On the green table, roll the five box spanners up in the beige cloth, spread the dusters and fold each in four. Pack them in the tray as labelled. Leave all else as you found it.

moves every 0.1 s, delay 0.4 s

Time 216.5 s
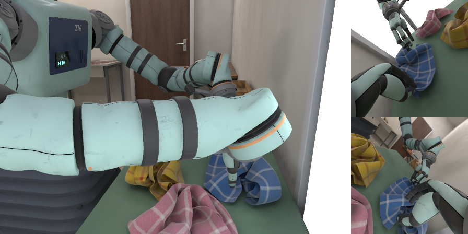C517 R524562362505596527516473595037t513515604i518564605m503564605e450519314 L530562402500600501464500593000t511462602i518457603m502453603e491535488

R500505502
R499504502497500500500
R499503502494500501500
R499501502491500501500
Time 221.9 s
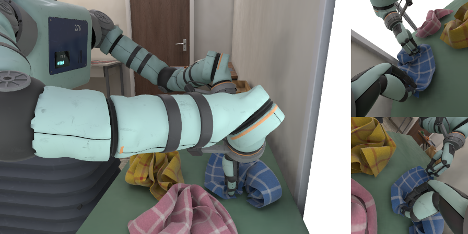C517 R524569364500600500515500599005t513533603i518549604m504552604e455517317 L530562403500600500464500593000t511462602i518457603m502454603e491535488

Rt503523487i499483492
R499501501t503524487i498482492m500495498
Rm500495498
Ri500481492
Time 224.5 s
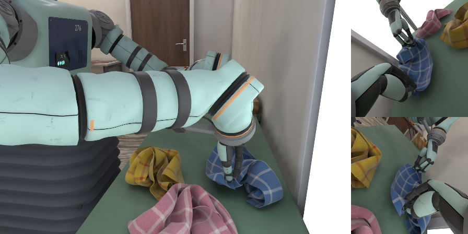C517 R523561361500600499541501591000t512537603i519547605m503545603e449512310 L530562402500600501464500593000t511462602i518457603m502454603e491535488

R502471505500507499500 L503470505500497500500
R503471505500507500500 L502470505500497500500
R503471505501507500500 L502471505500497500500
R503471505501507500500 L503471505500497500500
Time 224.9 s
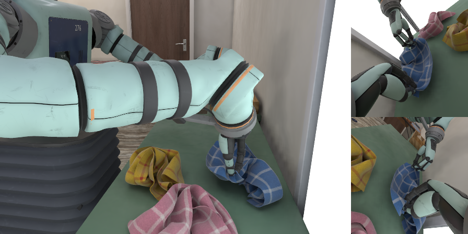C517 R524555362500600499547500589000t512537603i519547605m503545603e449508309 L531555403500600501462500593000t511462602i518457603m502453603e493532489

R503471505500507500500 L503470505499497500500
R504472508500507500500 L504471509499497500500
R506474515501507499500 L506474515499497500500
R509476519501506499500 L508476520499497500500
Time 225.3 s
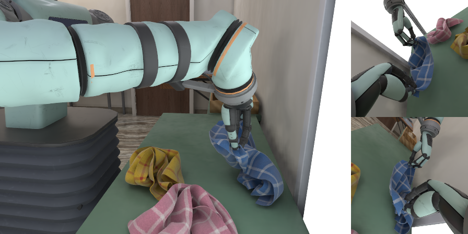C517 R526541364500600500557500582000t512537603i519547605m503545603e450501308 L532541405500600500457500590000t511462602i518457603m502453603e497525489

R509477520501505499500 L510476521499496499500e503492511
R509476521501505498500 L509477521498496499500
R509476520502506498500 L508476520498496499500
R509476520502506499500 L509476521499496499500
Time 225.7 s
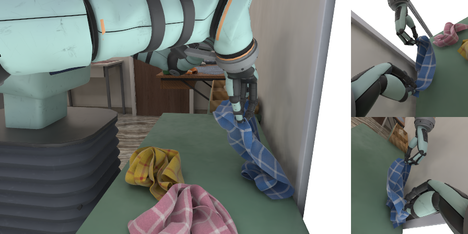C517 R529532369501600501564499577000t512537603i519547605m503545603e454496310 L535531411500600499454501589000t511462602i518457603m502453603e500519494

R508477520501506499500 L509476521499496499500
R508480520501505498500 L509479521499496499500
R507486522501503498500 L508487522
R507491523501502499500 L507492522499499500500
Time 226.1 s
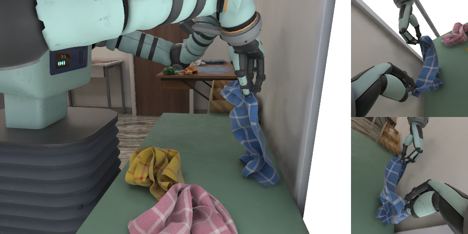C517 R534520379503600503571496570000t512537603i519547605m503545603e460491314 L540520421502600496448504585000t511462602i518457603m502453603e501514499

R507493522501502499500 L507493523499498500500
R507493522500502499500 L507493523499498499500
R506493523500502499500 L506493523
R507493523501503499500 L506493523500499499500e497501510
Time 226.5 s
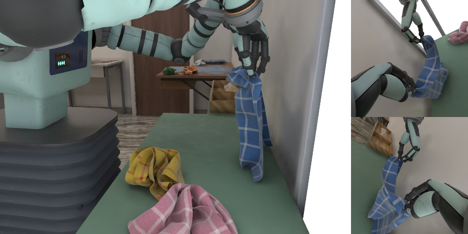C517 R538515389505600504575494566000t512537603i519547605m503545603e467488320 L544515430503600495445506583000t511462602i518457603m502453603e501511506

R507493522501503499500 L507493522500498499500
R507493522501502499500 L507493522
R506492522501502498500 L507493522499499500500
R505494517 L505494518499499500500
